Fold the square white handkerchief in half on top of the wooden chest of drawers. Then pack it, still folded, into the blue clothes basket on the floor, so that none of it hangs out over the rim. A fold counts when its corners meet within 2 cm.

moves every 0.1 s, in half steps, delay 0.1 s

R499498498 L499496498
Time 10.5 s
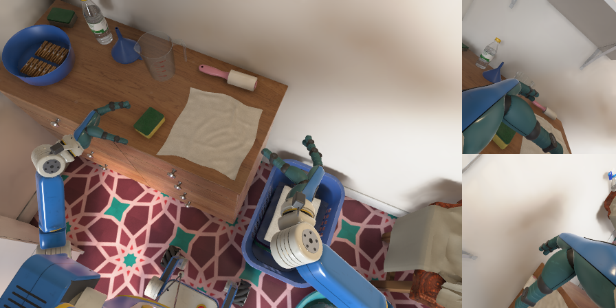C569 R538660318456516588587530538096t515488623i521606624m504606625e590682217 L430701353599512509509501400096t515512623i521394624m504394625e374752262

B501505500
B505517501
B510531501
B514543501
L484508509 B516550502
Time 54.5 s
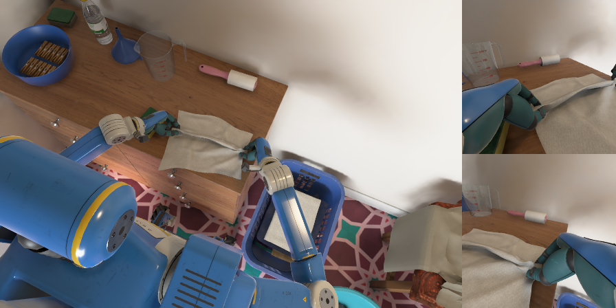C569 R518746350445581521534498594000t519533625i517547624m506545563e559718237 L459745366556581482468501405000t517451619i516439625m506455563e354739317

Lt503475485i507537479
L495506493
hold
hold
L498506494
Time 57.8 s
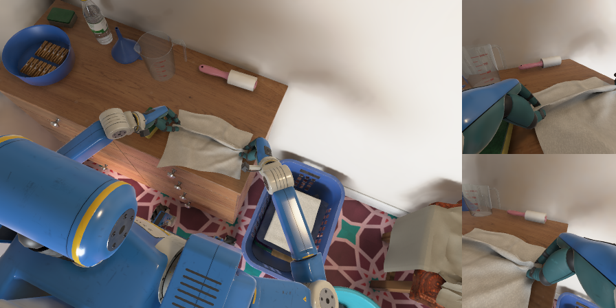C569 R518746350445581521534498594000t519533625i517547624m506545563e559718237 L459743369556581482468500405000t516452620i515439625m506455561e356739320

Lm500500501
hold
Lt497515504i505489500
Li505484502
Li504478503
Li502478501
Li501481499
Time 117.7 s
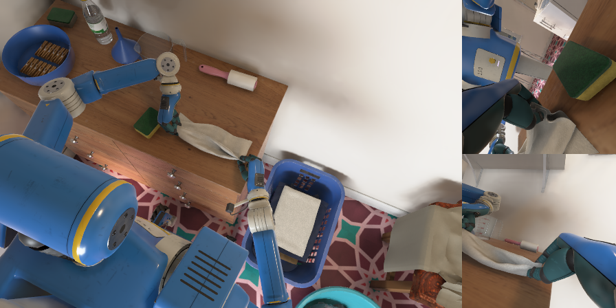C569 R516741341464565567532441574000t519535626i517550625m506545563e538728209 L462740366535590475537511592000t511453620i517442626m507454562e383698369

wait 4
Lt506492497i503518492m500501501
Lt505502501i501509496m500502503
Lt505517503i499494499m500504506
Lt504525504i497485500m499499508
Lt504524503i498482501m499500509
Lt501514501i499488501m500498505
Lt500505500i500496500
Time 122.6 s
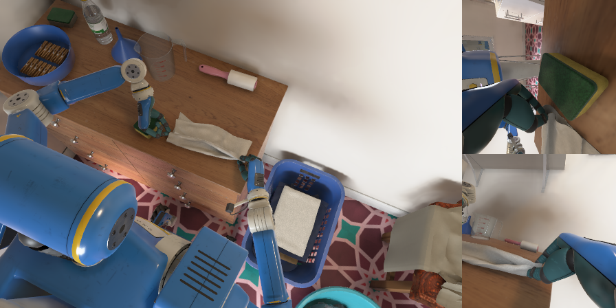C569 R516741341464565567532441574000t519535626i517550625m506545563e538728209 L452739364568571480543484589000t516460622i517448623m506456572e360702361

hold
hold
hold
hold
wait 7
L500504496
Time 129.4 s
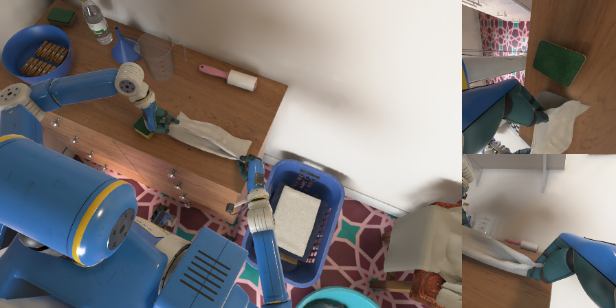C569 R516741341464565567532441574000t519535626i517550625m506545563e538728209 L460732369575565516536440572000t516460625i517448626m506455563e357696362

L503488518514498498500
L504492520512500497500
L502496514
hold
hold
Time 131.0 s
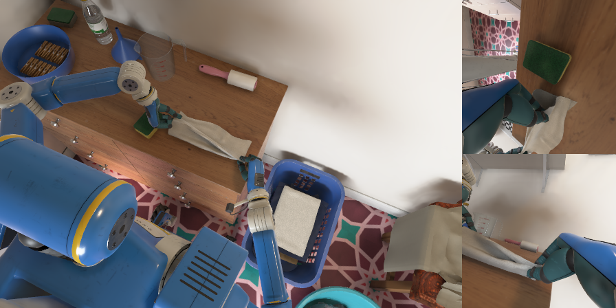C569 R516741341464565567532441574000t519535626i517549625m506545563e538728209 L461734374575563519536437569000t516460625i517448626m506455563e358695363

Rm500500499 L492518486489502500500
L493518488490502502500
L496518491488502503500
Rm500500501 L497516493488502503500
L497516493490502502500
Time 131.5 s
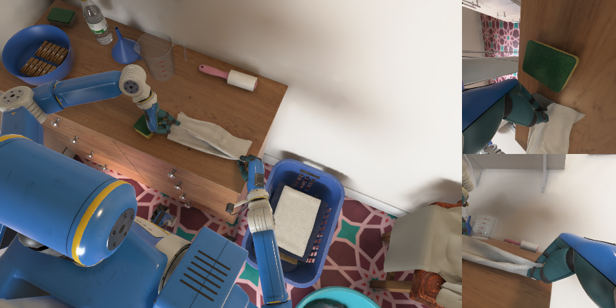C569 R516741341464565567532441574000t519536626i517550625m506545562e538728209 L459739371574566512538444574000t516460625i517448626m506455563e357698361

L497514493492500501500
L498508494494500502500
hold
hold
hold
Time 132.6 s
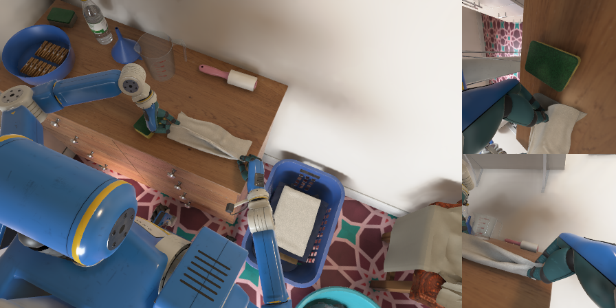C569 R516741341464565567532441574000t519536626i517550625m506545563e538728209 L459737371574566513537443573000t516460625i517448626m506455563e357697362

L505458507516496496500
L505458507516496496500
L504460509514498498500
L505462513513498499500
Rt499527489i504477489 L508474518508498499500
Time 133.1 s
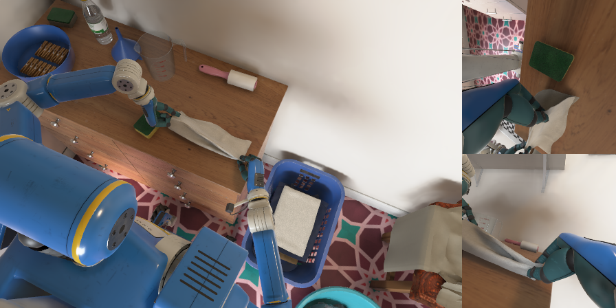C569 R516741341464565567532441574000t519536626i517550625m506545563e538728209 L461727373575561524534433565000t516460625i517448626m506455563e357692363

Rt500531487i506473486 L508486520
R501498497499500498500t500535484i506469483
Rt501539481i507466479
Rt502542478i508463476 L496498502
Rt503545474i509460472
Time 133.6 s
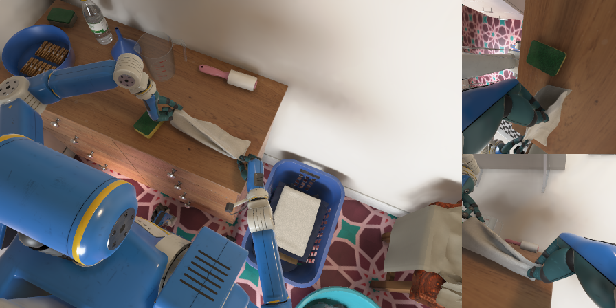C569 R516741341464565567531441574000t519536626i517550625m506545563e538728209 L463723377576560526533430563000t516460625i517448626m506455563e359691365

hold
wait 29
L502500506
L508504514
L510512518
L506516515
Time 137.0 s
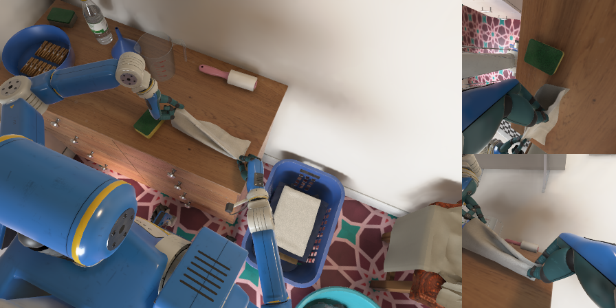C569 R516741341464565567531441574000t519536626i517550625m506545563e538728209 L464724379576560526533430563000t516460625i517448626m506455563e360691365

L500520504
L494524496
L490526487496502500500
L487524484494502500500
Rt502543477i508462475 L486522482490502502500
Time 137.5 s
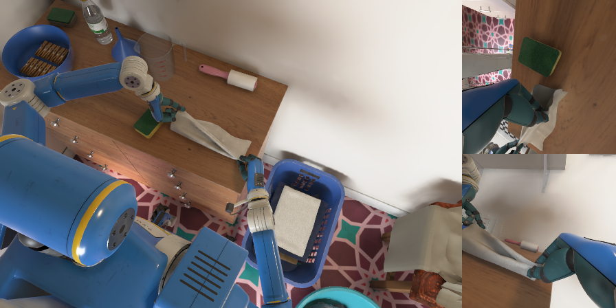C569 R516741341464565567531441575000t519536626i517550625m506545563e538728209 L464730378576560525534431564000t516460625i517448626m506455563e361694364

Rt501537482i507468481m500500499 L488522481487502501500
Rt500530488i505475487m500500498 L488520481487504501500
Rt499525490i504479490 L489518483487504501500
Rm500500499 L491518484488502503500
Rm500500501 L492518486490502502500
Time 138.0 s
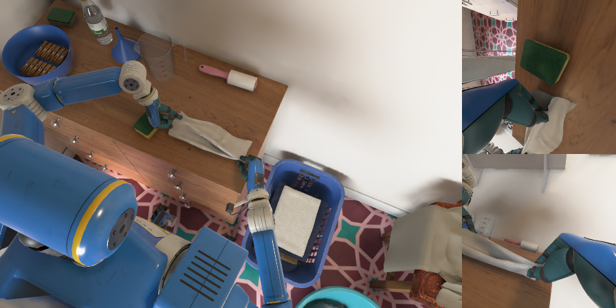C569 R516741341464565567531441575000t519536626i517550625m506545561e538728209 L461736374575563517536439570000t516460625i517448626m506455563e358697362

L493518488490502502500
L493518488488500503500
L494518490488500503500
L494514490490500502500
L495508493
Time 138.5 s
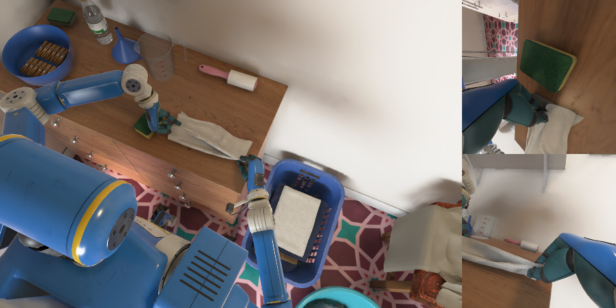C569 R516741341464565567531441575000t519536626i517550625m506545562e538728209 L460741371574566510538446575000t515460625i517449626m506455563e358699361

L498502496
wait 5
Rt499522492i504482492m500500501 Lt506459477i509539475
Rt497502499i500503501m500499504 Lt504475487i505524487m500501504
Rt496473501i498534503m500498508 Lt501498497i500499498m500502508
Rt497459499i499548500m500497509 Lt501510499i499488500m500501507
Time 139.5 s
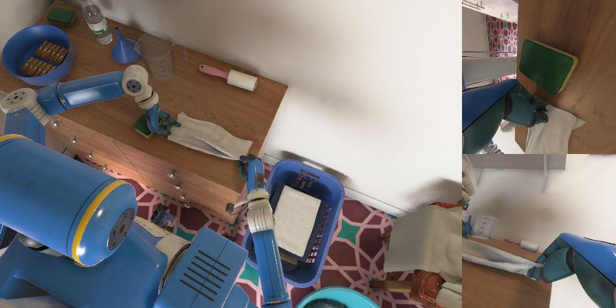C569 R516741341464565567531441575000t518536626i516552626m506545564e538728209 L459742371574567509538447576000t515460625i517448626m506456565e358700361

Rt498460498i499543498m500499508 Lt501511500i499486500m500500506
Rm500500502 Lt500513500i498486500m500500502
R499506498t498478496m500501503 Lt500506500i499494500m500500502
Rt497477495i500506498 Lt500501500i499500500m500500502
Rt496476495 Lm500500502
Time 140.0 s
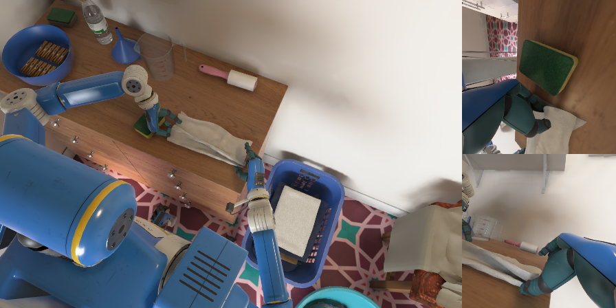C569 R516740341464565567531441574047t518507626i515595627m506543573e539728209 L459742371574567509538447576012t515472624i515434625m506457572e358700361

Rt495474494 Li500502500
R498508494t493474494 L497496497
R496504491t493474493 L488496498
R495502487496500500500t491475492 L480492498
R496500484494500500500t490476492 L475488497
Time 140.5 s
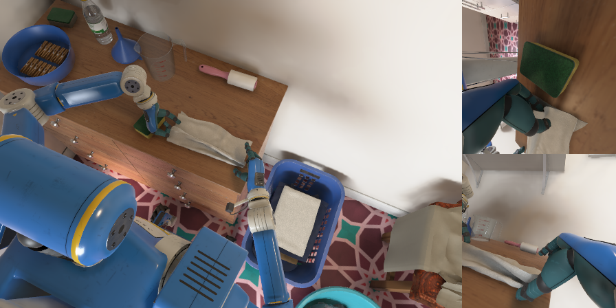C569 R516738341464565567531441574057t519497625i515595627m506543575e539727209 L458742371574567509538447576010t515471624i515435625m506457574e358700361

R498504484493500503500t490479492 L475484497
R504510488488500503500t490483493 L476480499
R508512494484498502500t491486494 L478478500
R516504506476494499500t491488495 L483478501499500503500
R520490516471492497500t490491496 L488478498495500504500
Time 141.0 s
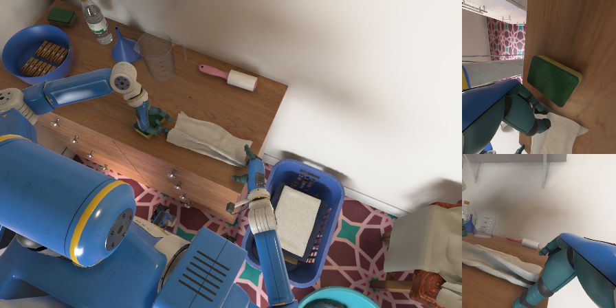C569 R516738339461570560533450580069t517485622i515595627m506543575e542724209 L452738371574567509538447576010t515471624i515435625m506457574e352697359

R520470522467488494500t491497498 L494478496495500504500
R513452521467488494500t500505502 L496478495495498504500
R503444512465486493500t505510504 L494478496496498506500
R494442502464486491500t507512504 L494478496496498506500e504482509
R492444497464486491500 L494480496495500504500
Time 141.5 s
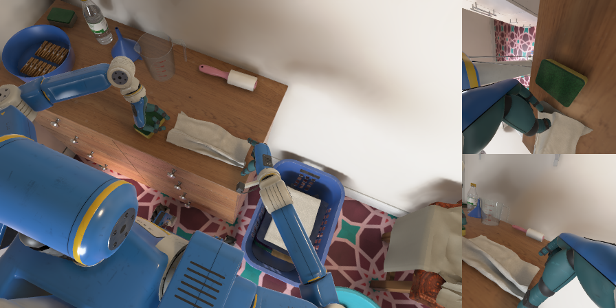C569 R519732342460584536524472593069t510486622i515595627m506543575e563706224 L450734370571570507539452578010t515471624i515435625m506457574e352694360

R491452495467484488500 L494480496495500504500
R493460499474478485500t501501500 L494480496495498504500
R493472503485474480500 L497484497495498504500
R493486505497472477500 L498488496497500503500
R492494506507470475500 L499492498499500503500
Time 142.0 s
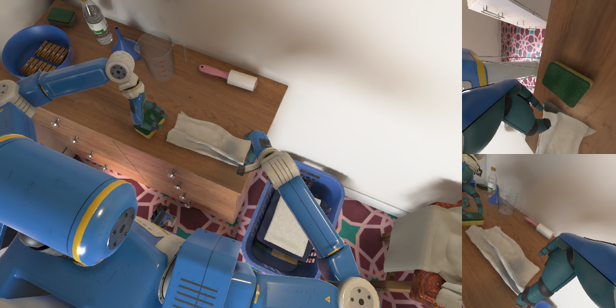C569 R518722341469595507504494600060t515494624i515595627m506543575e572690240 L449729369568573505540457581010t515471624i515435625m506457574e352691361

R493498505512470478500 L498494496499500503500
R492500506514472477500 L498494496
R492502506515472479500 L499494498498498501500
R491502504515472479500 L499494498498498501500
R493502503514472477500
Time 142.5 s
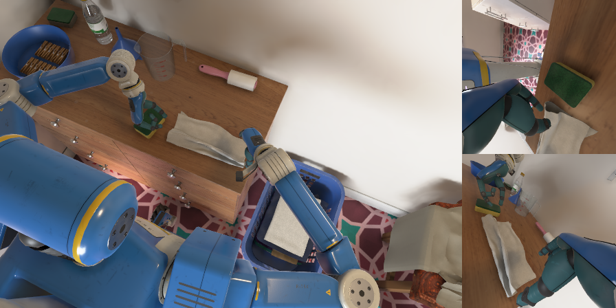C569 R517722343486598511477486596060t515494624i515595627m506543575e573689244 L449728369567574505540458582010t515471624i515435625m506457574e353690362

R493502503514470477500 L499494498499500503500
R493502503514470477500 L499494498
R493502505515472479500 L499494498
R493502503514472477500 L499494498499500503500
R491502504514472477500
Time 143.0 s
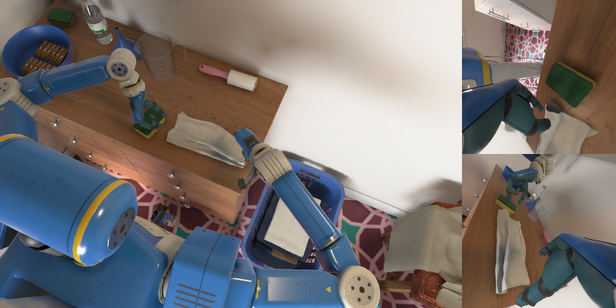C569 R516723345502598522451482585060t515494624i515595627m506543575e573689245 L449727369566575504541460582010t515471624i515435625m506457574e354690362

R491502504514470477500 L499494498
R493502503513470479500
R494502502515472479500 L499494498499498503500
R494504502514472477500 L499494498
R493504503514472477500 L498494496
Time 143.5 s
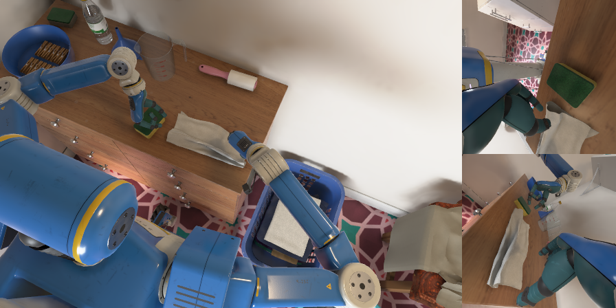C569 R515724347513593535428484568060t515494624i515595627m506543575e573688246 L449727369564576504541461583010t515471624i515435625m506457574e354690363

R493502503514472477500 L498494496498500501500
R494502502514470477500
R494502502513472479500 L499494498
R496504502511474480500 L499494498499500503500
R496502500510478483500
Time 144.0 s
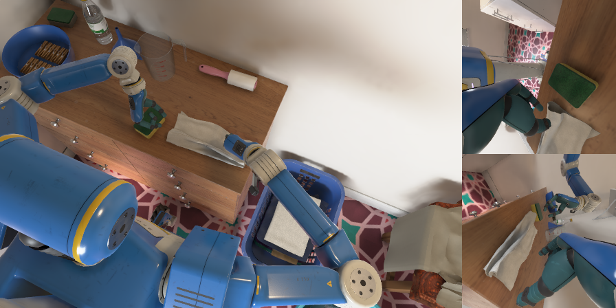C569 R514725348520584550412493546060t515494624i515595627m506543575e573687247 L449726369564577503541462583010t515471624i515435625m506457574e355689363

R496500500508484488500
R496500500505490491500
L499496498
R499498498
hold
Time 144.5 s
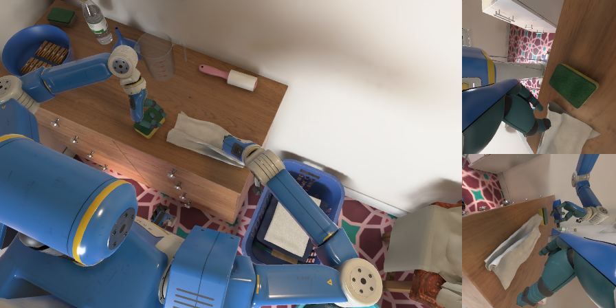C569 R513726349521580556407499537060t515494624i515595627m506543575e573686248 L449726369563578503541463583010t515471624i515435625m506457574e355689363

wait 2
R493508503t500497500i500507498
R485522511
R475540517t500498500
R468550522
R469556519
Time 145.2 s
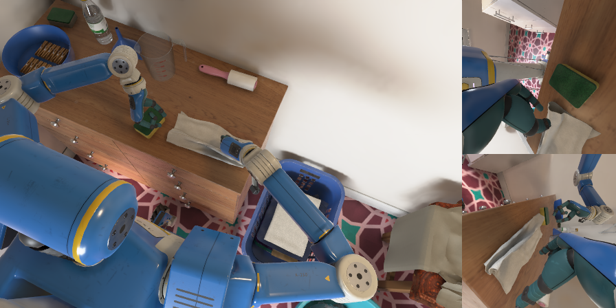C569 R511730351521580556407499537065t515491624i515599626m506543575e572691251 L449726369563578503541463583010t515471624i515435625m506457574e355689363

R474554515
R484548509
R493540503
R499532498
R499524498
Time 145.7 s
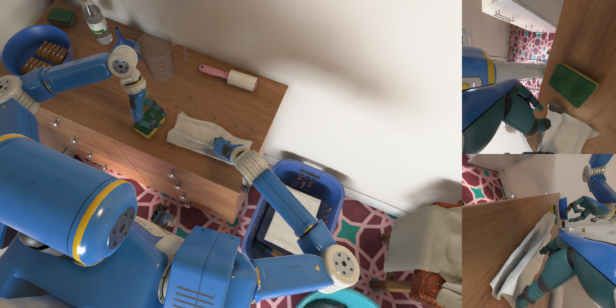C569 R506744355521580556407499537065t515491624i515599626m506543575e568702255 L449726369563578503541463583010t515471624i515435625m506457574e355689363

R499514498
R501510497500500500500
Rt503501501i501504499
Rt505501501
Ri502505499
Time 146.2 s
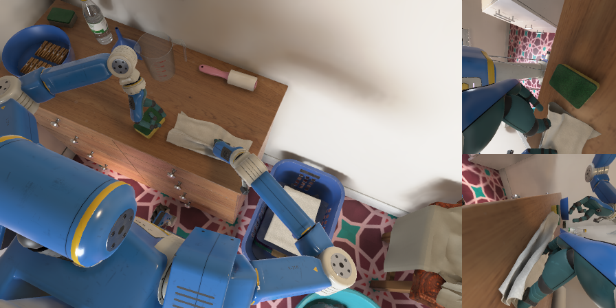C569 R506746354522579557407499536066t512490624i514599625m506543575e568704255 L449725369563578503541463583010t515471624i515435625m506457574e355689363

Rt506501501i503504499 L500498500
Rt507502501i503502499
R498508501t504506501i502497500
R496510502t503505500i501497500
R496510502t503506501i501498500
R496510502t504507501
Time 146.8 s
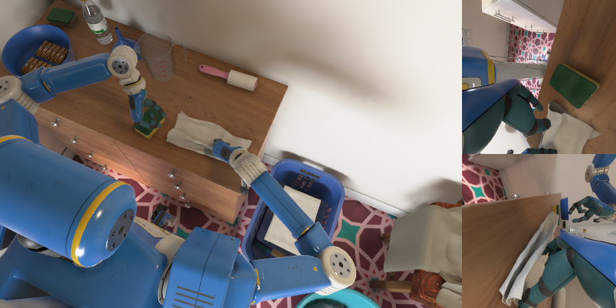C569 R505746355521579557407499536062t511493623i513597626m506543575e567704255 L449725369563578503541463583010t515471624i515435625m506457574e355689363

R496510502t504508501
R495510504i502506499
R495510504t504507501
R494510502t504507501
R492510501
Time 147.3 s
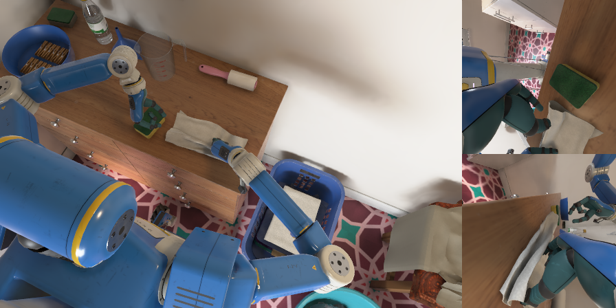C569 R504746355521579557407499536059t510498624i513599625m506543575e567705256 L449725369563578503541463583010t515471624i515435625m506457574e356689363

R492508501t505507501
R492508501
R492508501t505506501
R492508501t505506501
R492508501t505503501i502500500
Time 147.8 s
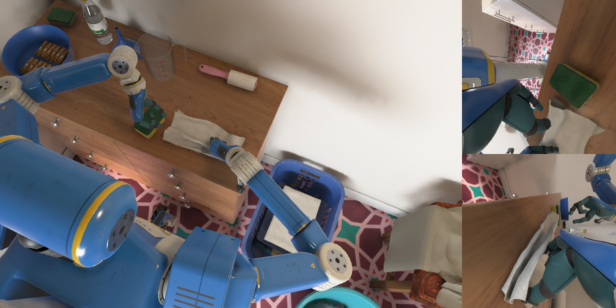C569 R502746356522579557407499537057t510500624i513601625m506543575e566707257 L449725369563578503541463583010t515471624i515435625m506457574e355689363

R492508501t505520501i502483504m500500498
R494508500t506536497i503466503m500500497
R494510500t507546492i504456499
R496512502t507537489i505461493m500500497
R500514500t506537485i509456478m500500497
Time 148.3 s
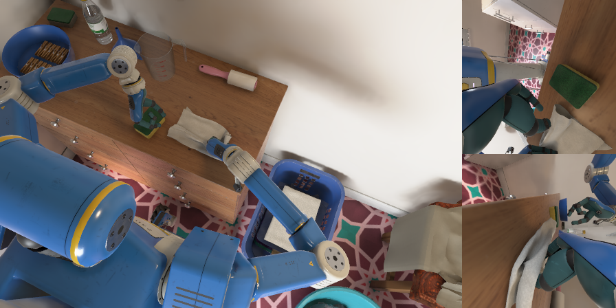C569 R500745357521579558407498536003t515537620i514566628m506543572e565708259 L448725369563578503541463583010t515471624i515435625m506457574e355689363

R502516499t504534486i508462475m500500497
R502516499t503528489i507465478m500500497
R497514499i507464480m500500497
R492514501i508461479m500500497
R490514502m500500497
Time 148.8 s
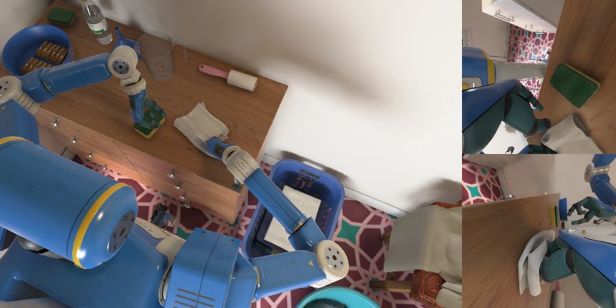C569 R500745357521579558407498537000t516555616i515566626m507544567e565709260 L449725368563578503541463583010t515471624i515435625m506457574e356689363

R491514504m500500497
R490514502
R490514502m500501498
R490514502
R490514502
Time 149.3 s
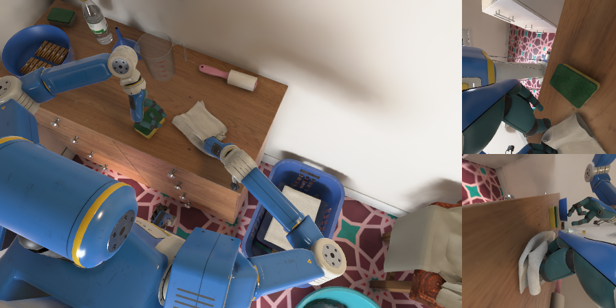C569 R498746358521579558407498537000t516555616i515567626m507544564e564710261 L449725368563578503541463583010t515471624i515435625m506457574e356689363

R490514502
R490514502
R490514502
R490512502
R492510501
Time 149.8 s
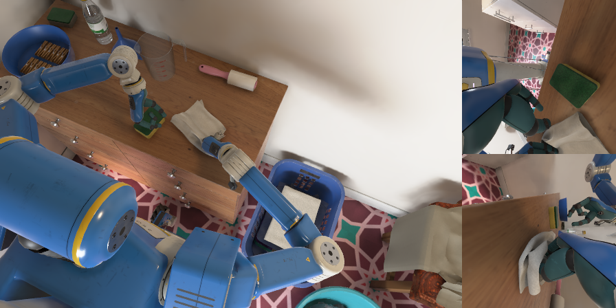C569 R497746358521579558407498537000t516555616i515567626m507545563e563711262 L449725368563578503541463583010t515471624i515435625m506457574e356689363

R494508500
R496506500
R496504500i509458478
R497502499
R497500499
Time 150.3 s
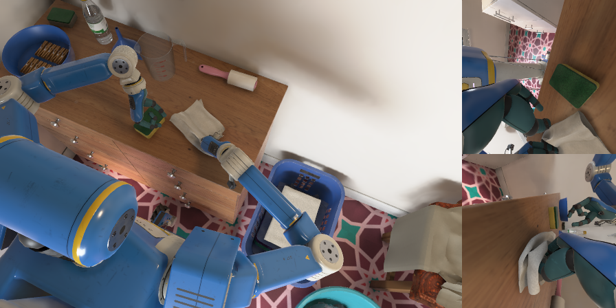C569 R496745359521579557407498537000t516556616i515567626m507545563e563711263 L449725369563578503541463583010t515471624i515435625m506457574e355689363

hold
hold
hold
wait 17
R496484502
R493468505
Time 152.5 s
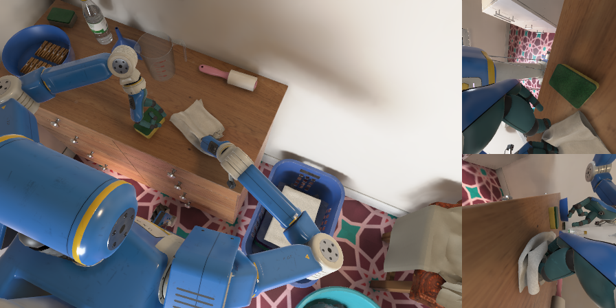C569 R496745359521580556407499537000t516556616i514568626m507545563e563711264 L449726369563578503541463583010t515471624i515435625m506457574e355689363

R489448511t503517491i508460480m500500499
R489438509t502511495i506466485m500501498
R489430509t502505499i505473490
R490426508t500501501i503477492
R492420506
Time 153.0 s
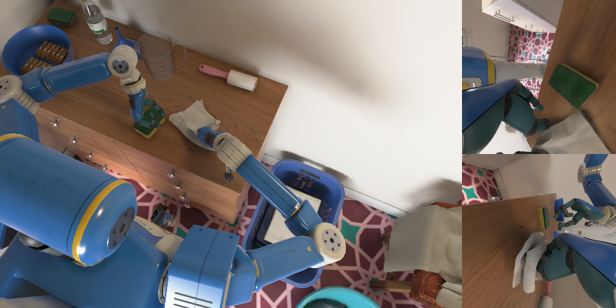C569 R493732361522580556407499537000t518555617i517568627m507546561e564706270 L449726369563578503541463583010t515471624i515435625m506457574e355689363

R494414502m500500501
R498406496t500504499
R501400491
R503402486
R504412488
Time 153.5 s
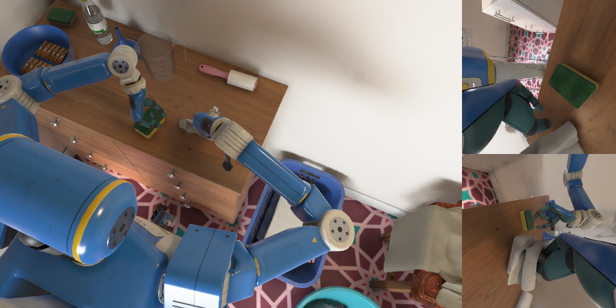C569 R492710361521580556407499537000t517551620i515566626m507546562e566695277 L449726369563578503541463583010t515471624i515435625m506457574e355689363

R502430490
R501450493
R500472496
R501488497
hold
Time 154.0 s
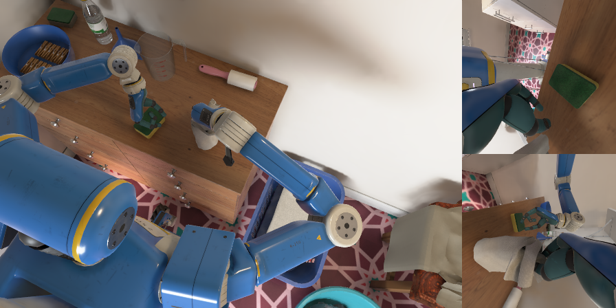C569 R493697360522580556407499537000t518550621i515565625m507546562e567686280 L449726369563578503541463583010t515471624i515435625m506457574e355689363

hold
hold
hold
hold
hold
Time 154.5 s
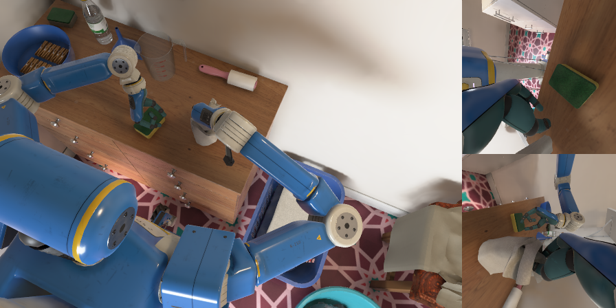C569 R493697360522580556407499537000t518550621i515565625m507546562e567686280 L449726369563578503541463583010t515471624i515435625m506457574e355689363

hold
hold
hold
hold
hold
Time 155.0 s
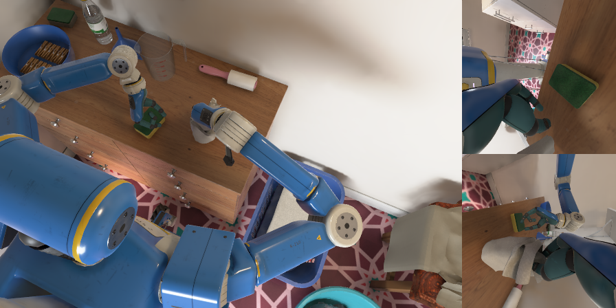C569 R493697360522580556407499537000t518550621i515565625m507546562e567686280 L449726369563578503541463583010t515471624i515435625m506457574e355689363

hold
hold
hold
hold
hold
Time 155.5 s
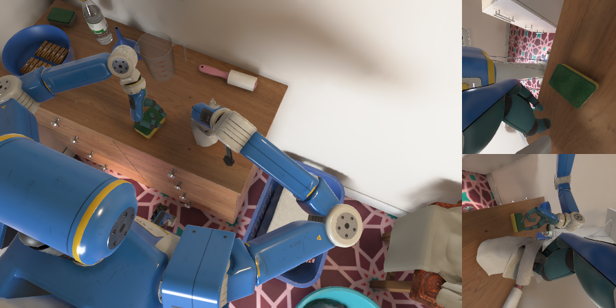C569 R493697360522580556407499537000t518550621i515565625m507546562e567686280 L449726369563578503541463583010t515471624i515435625m506457574e355689363

hold
hold
hold
hold
hold
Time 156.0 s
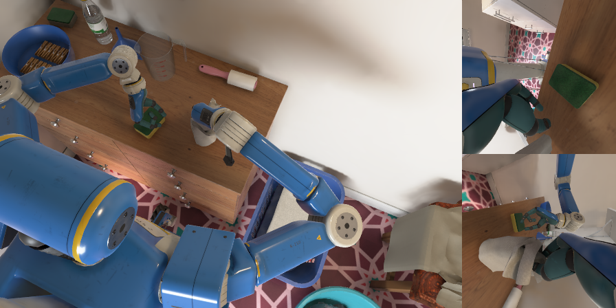C569 R493697360521580556407499537000t518550621i515565625m507546562e567686280 L449726369563578503541463583010t515471624i515435625m506457574e355689363

hold
hold
hold
hold
hold
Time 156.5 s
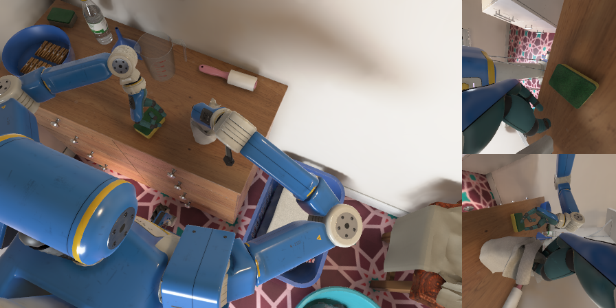C569 R493697360521580556407499537000t518550621i515565625m507546562e567686280 L449726369563578503541463583010t515471624i515435625m506457574e355689363

hold
hold
hold
hold
hold
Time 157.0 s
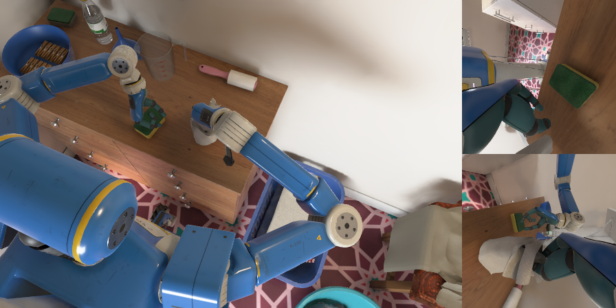C569 R493697360521580556407499537000t518550621i515565625m507546562e567686280 L449726369563578503541463583010t515471624i515435625m506457574e355689363

hold
hold
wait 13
L500484504499498498500
L496470512498496496500
L496450521498492494500
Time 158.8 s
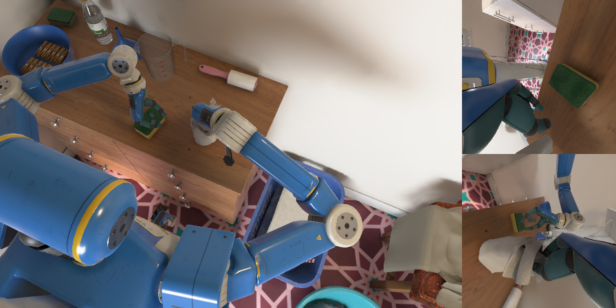C569 R493697360521580556407499537000t518550621i515565625m507546562e567686280 L449725369563577503541463583010t515471624i515435625m506457574e355689363

L494436526497490493500
L492424534496488491500
L491418536496488491500
L493420535496488491500e498466505
L495430530497490493500
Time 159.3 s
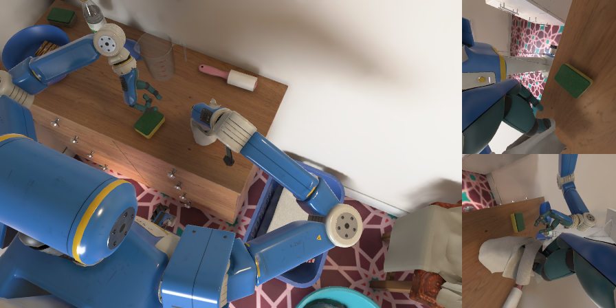C569 R493697360521580556407499537000t518550621i515565625m507546562e567686280 L447709377568573507531463588010t515471624i515435625m506457574e354683364

L497444523498492494500
L497460514498494494500
L499478507
hold
hold
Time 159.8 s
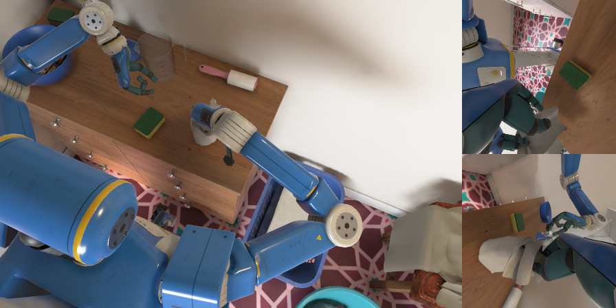C569 R493697360521580556407499537000t518550621i515565625m507546562e567686280 L447697383571570509524464590010t515471624i515435625m506457574e354678364

hold
hold
hold
hold
L501496497
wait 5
R516496496500504500500 L498496496498496501500
R536496494500512500500 L497492493494490502500
R561498490500520500500 L495488489489482505500
R581498486500526500500 L493484488486474508500
